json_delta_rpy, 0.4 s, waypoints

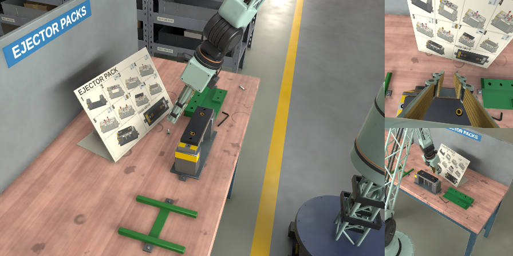R 287 -823 130, 1 -38 -92, -100 8 -5, 33. Camera 1184 -546 821, -76 -18 -63, -28 96 6

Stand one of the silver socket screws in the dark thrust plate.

{"arm": {"position": {"x": -8.9, "y": -18.9, "z": -28.1}, "rotation": {"roll": 5.8, "pitch": -1.5, "yaw": -26.0}}}
